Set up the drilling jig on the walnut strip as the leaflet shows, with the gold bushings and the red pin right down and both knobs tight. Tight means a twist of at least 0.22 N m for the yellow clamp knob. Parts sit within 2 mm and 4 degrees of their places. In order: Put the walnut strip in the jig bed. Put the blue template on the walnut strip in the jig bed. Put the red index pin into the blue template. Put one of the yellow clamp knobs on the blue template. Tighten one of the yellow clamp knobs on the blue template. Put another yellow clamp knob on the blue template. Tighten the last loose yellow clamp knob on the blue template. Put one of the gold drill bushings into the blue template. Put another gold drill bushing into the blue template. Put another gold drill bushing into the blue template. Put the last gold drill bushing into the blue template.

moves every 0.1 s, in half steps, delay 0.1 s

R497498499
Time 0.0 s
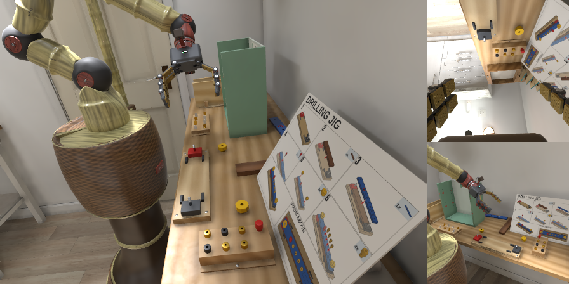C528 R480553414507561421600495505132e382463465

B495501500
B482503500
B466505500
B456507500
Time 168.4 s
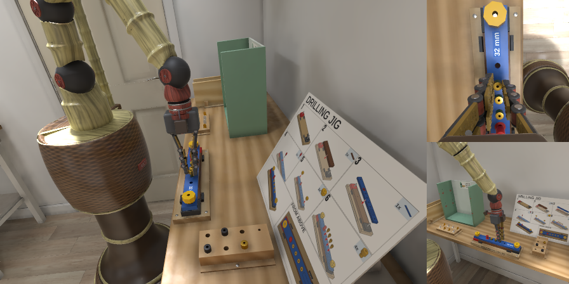C528 R472602403500600491400499497014e414453445

hold
hold
R497496499
R495496498
hold
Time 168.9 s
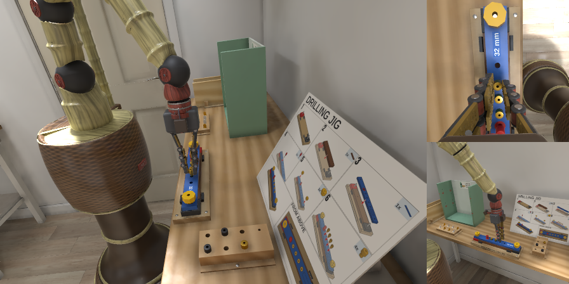C528 R471602403500600491400499497014e414453445

R496498502
R498502501
R498504501
R498504501
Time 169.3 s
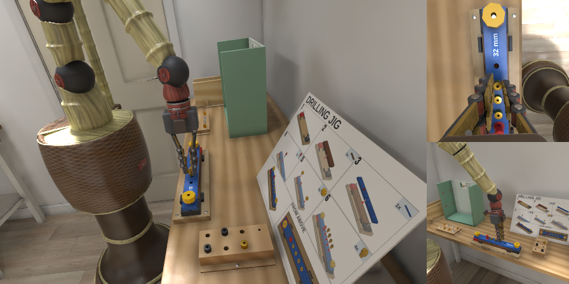C528 R471602403500600491400500497014e414453445

R498504501
hold
hold
R498498501
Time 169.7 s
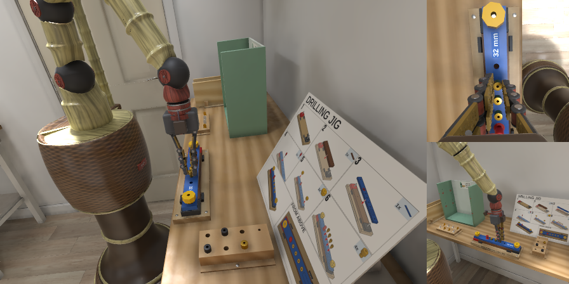C528 R471603403500600491400500497014e414453445

R498494501
R498490501
hold
R496492502
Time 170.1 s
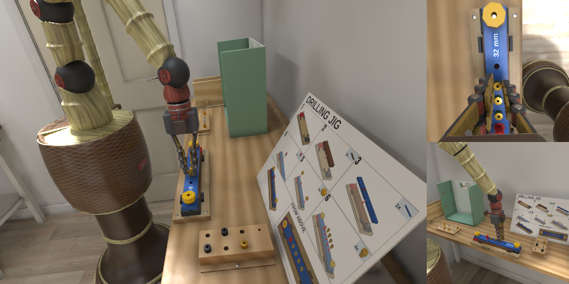C528 R471602403500600491400500497014e414453445

hold
hold
hold
R500498500
R502498499
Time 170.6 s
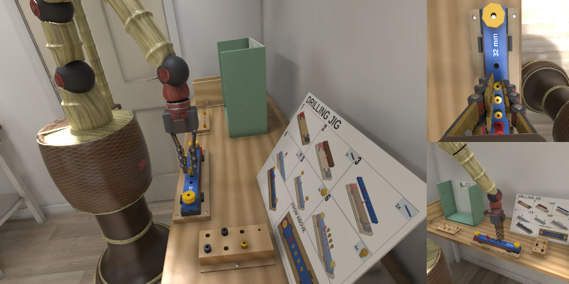C528 R471602403500600491400500497014e414453445

hold
hold
R498500501
R498504501
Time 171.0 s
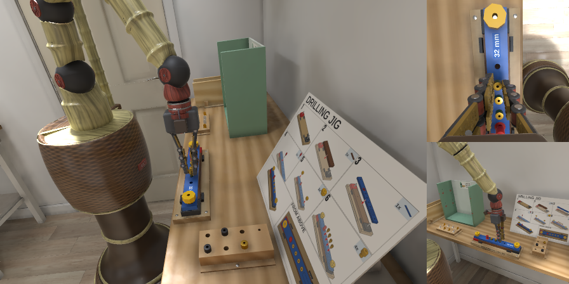C528 R471602402500600491400500497014e414453445

R498506501
R498504501
hold
hold
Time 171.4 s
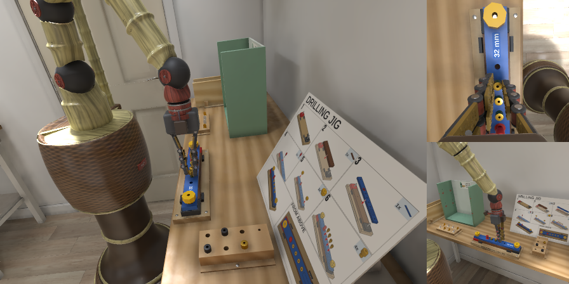C528 R471603402500600491400500497014e415453445

R498498501
R498492501
R498490501
R496490502
hold
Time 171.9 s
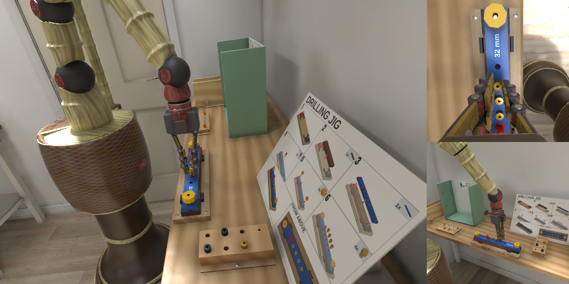C528 R472602402500600491400500497014e414453445

hold
hold
R499496503
R497496504
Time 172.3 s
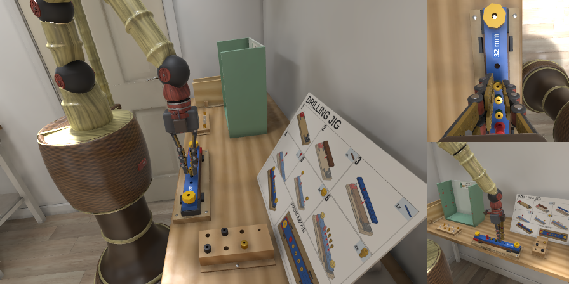C528 R471602403500600491400500497014e414453445

hold
R496498502
R498502501
R498504501
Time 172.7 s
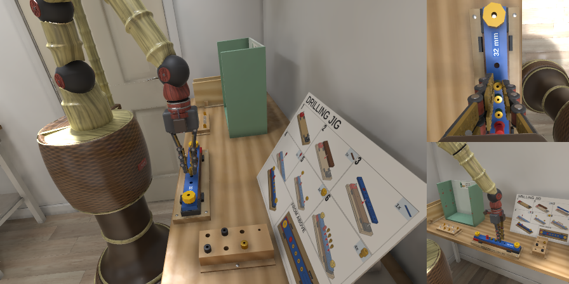C528 R471602403500600491400500497014e414452446

R498506501
R498504501
hold
hold
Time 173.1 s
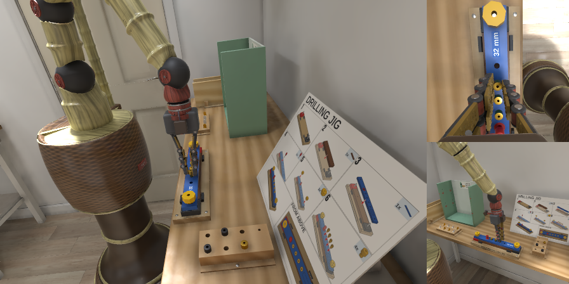C528 R471603403500600491400500497014e414453445

R498498501
R498494501
R498490501
R498490501
hold
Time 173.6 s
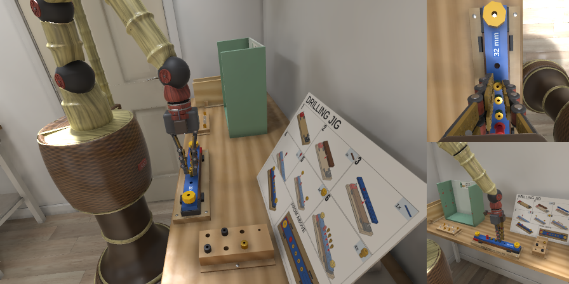C528 R471602403500600491400499497014e414453445

hold
R498496501
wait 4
R496496502
hold
hold
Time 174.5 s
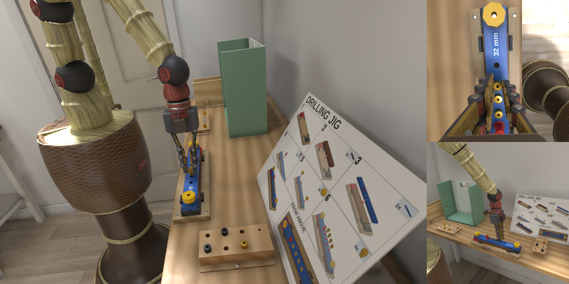C528 R471601403500600491400500497014e413452446

hold
R497498499
R496498497
hold
hold
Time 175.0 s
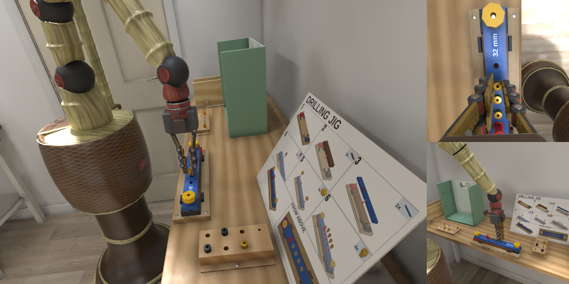C528 R471602403500600491400500497014e413452445

R498500501
R498504501
R498506501
R498504501
hold
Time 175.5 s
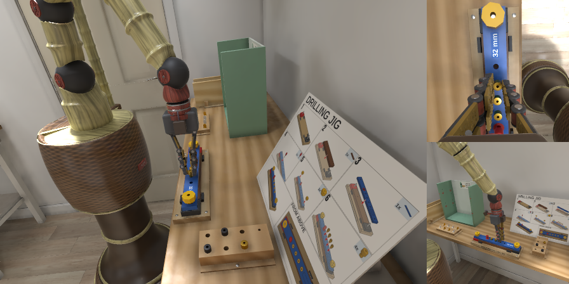C528 R471603402500600491400499497014e414453445

hold
R498498501
R498492501
R498488501
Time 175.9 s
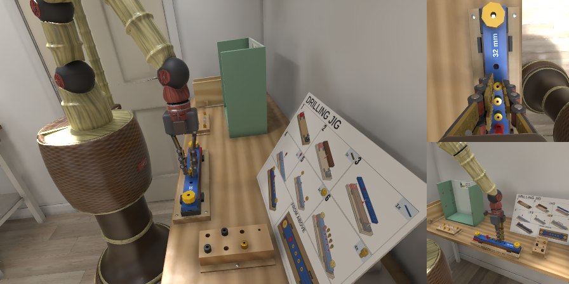C528 R471602402500600491400499497014e414453445

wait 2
R498496501
hold
R498496501
hold
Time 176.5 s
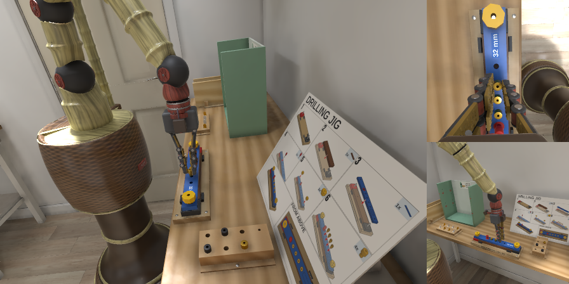C528 R471601402500600491400499497014e413452445

hold
R500496504
R501496506
R498498505
hold
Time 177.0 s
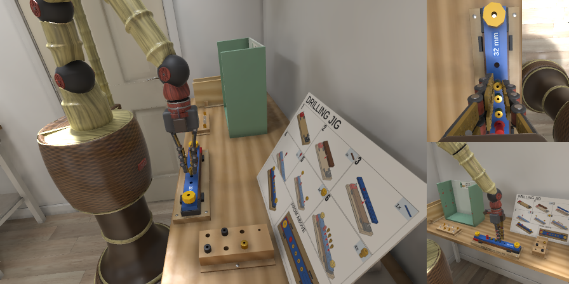C528 R471601403500600491400499497014e413452446

R498502501
R498504501
R498506501
R498504501
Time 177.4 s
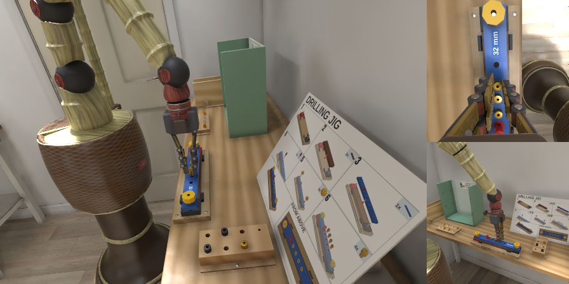C528 R471602403500600491400499497014e414453445

hold
hold
hold
R498502501
R498508501
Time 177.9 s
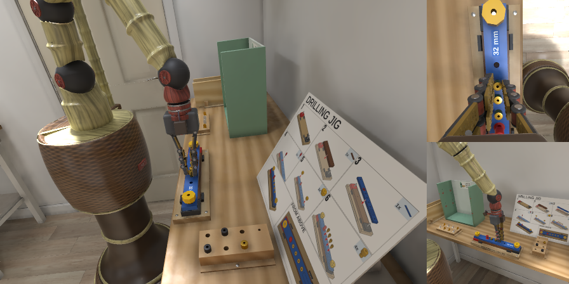C528 R471603403500600491400500497014e415453445

R498510501
R498506501
hold
hold
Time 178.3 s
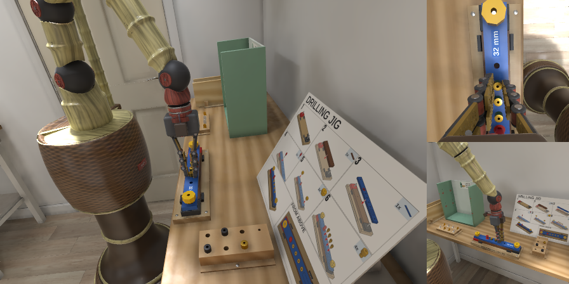C528 R471605403500600491400500497014e415454445

hold
hold
R496502502500500500512
hold
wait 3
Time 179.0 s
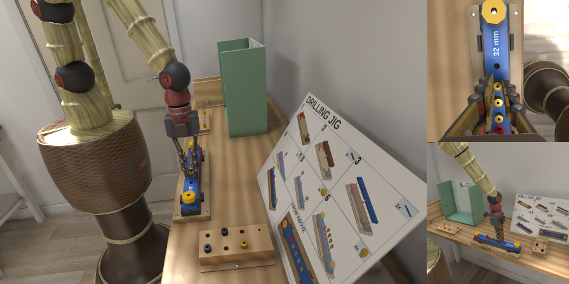C528 R471605403500600491400500497014e415454444

hold
hold
hold
hold
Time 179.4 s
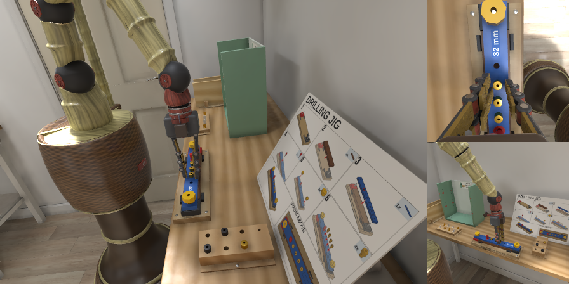C528 R471605403500600491400500496025e415454444

hold
R499482503
R500464500
R510448479
R521448456502500499500
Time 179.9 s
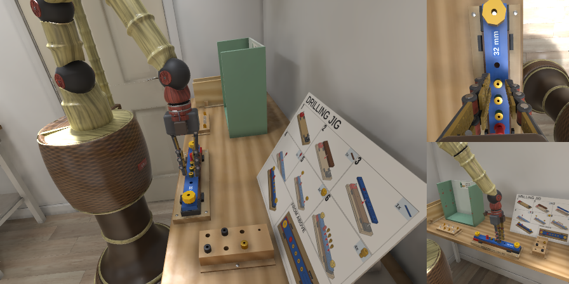C528 R471602403500600491400500496026e414453446

R537466426504500500500
R547488405
R552502394504500500500
R552502394504500498500
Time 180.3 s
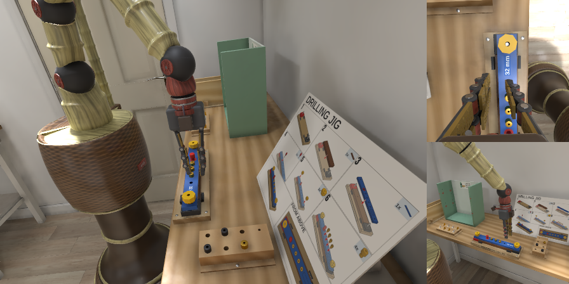C528 R478595389500600493400499496026e417455439

R549500397504500498500
R549498397502502499500
R549498397502502499500
R552500398502500499500
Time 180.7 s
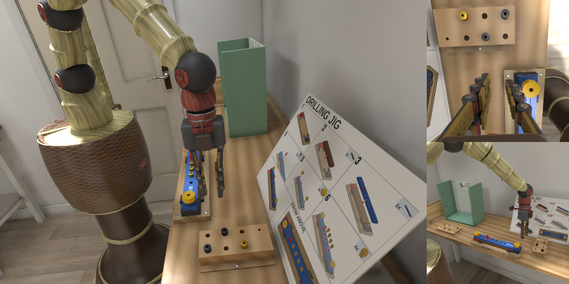C528 R490596367499600497400499497026e425465425

R549502402503500496500
R545504411501500497500
R533512432501500497500
R522520458
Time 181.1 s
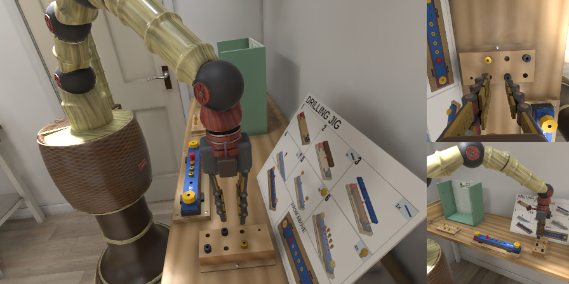C528 R501598346500600500400500497026e433480411

R510530479
R504534491
R502536499
R499532503
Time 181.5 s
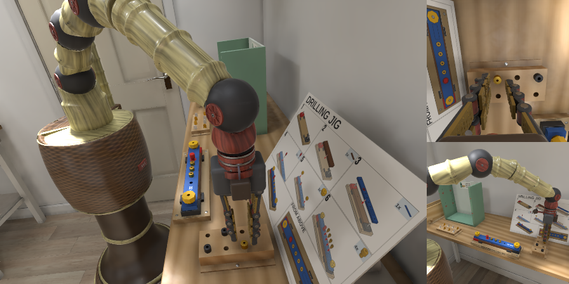C528 R504604339500600501400500497026e436489406

R499518503
hold
hold
hold
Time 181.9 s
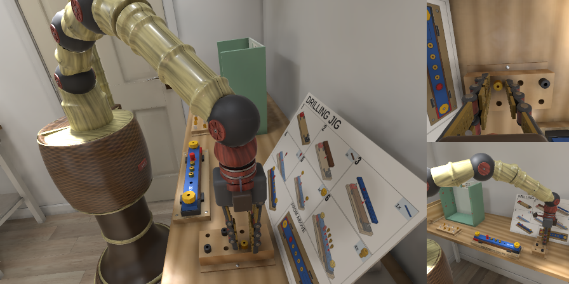C528 R504609339500600500400500497026e437492406

hold
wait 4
R497494504500500500482
hold
hold
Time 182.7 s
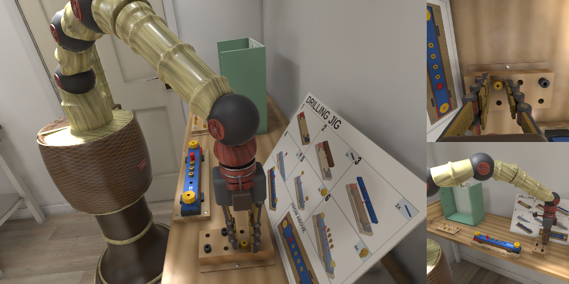C528 R504609339501600500400501497026e437491406

hold
hold
hold
hold
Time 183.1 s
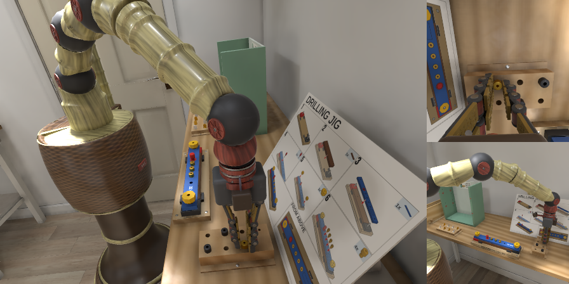C528 R504609339500600500400500497015e437491406

hold
R499496503
hold
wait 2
R499480503
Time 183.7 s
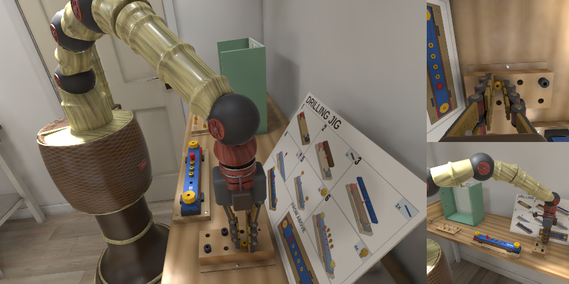C528 R504609339500600500400500497014e437491406

R498464505
R493446513
R484444526
R471452550
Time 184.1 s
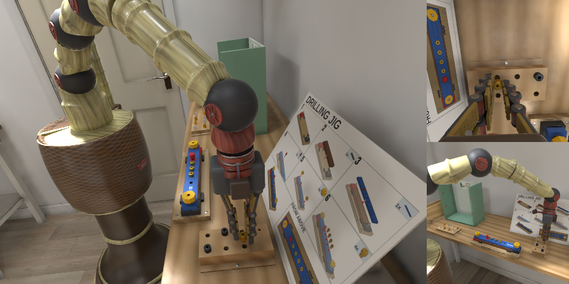C528 R504602340501600500400501497014e436487407

R458468572
R447480591
R444482599
R442484603
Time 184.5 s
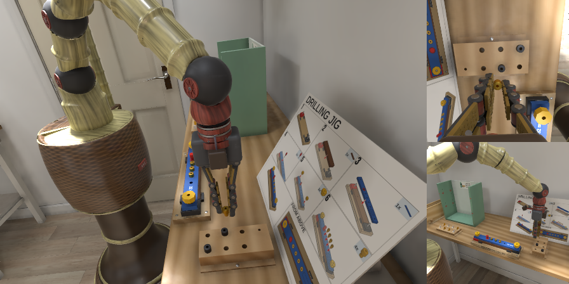C528 R493595358501600499400501497014e427469420

R441486601
R442486600
R442486600
R443488597
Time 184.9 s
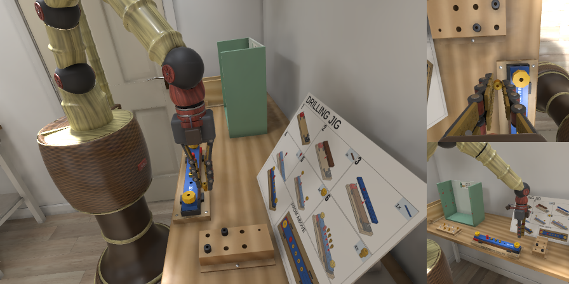C528 R482593376501600499400501497014e420460429

R449492590
R460510569
R474530546
R487540522
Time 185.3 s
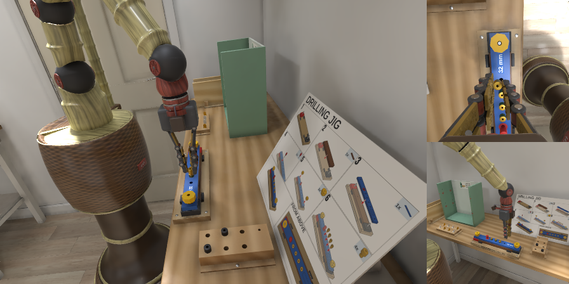C528 R472594393501600500400501497014e412452439

R495534507
R498520501
hold
hold
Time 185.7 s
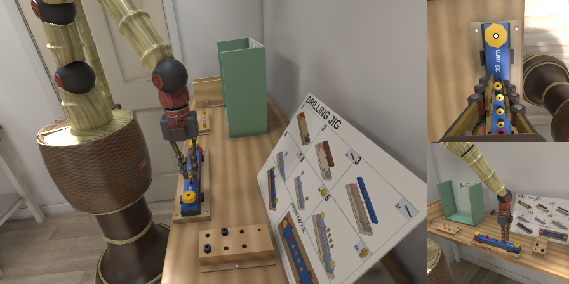C528 R472601394500600501400500497014e415455438

hold
R496498502
R496500500
R496502500498500501500
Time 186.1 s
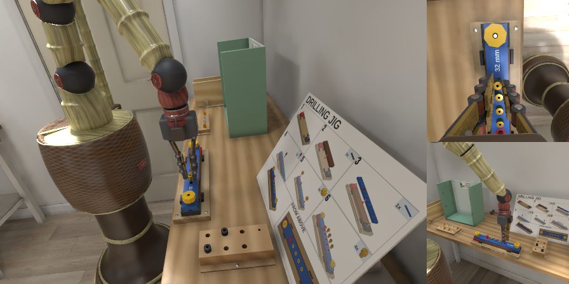C528 R471601395501600500400501497014e414455438

R498504501
R499506503
R499506503
hold
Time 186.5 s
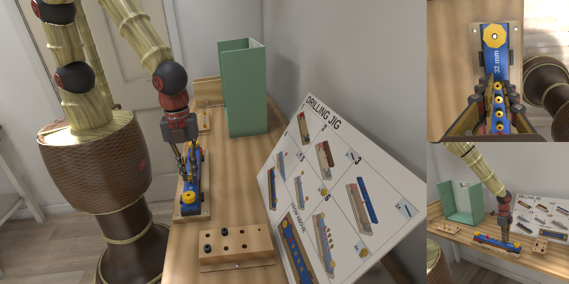C528 R471603394500600500400500497014e415455438

hold
hold
R498502501
R498506501
R498508501
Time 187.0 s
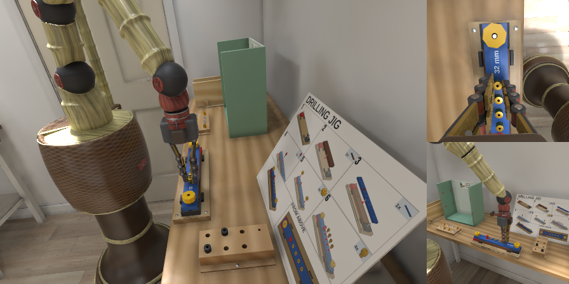C528 R471604394500600500400500497014e416456437

R499504503
hold
R497500504
hold
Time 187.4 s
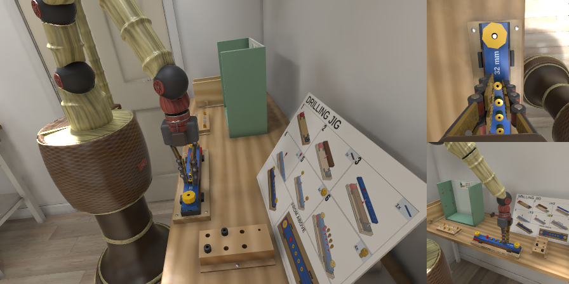C528 R471605394500600499400500497014e416457437

hold
R496500502500500500512
hold
hold
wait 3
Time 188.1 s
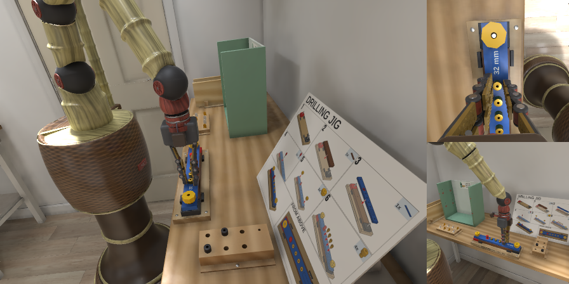C528 R471605394500600500400500497022e416457437

hold
hold
R501480502
R501458502500500500535
R502434499495500494500
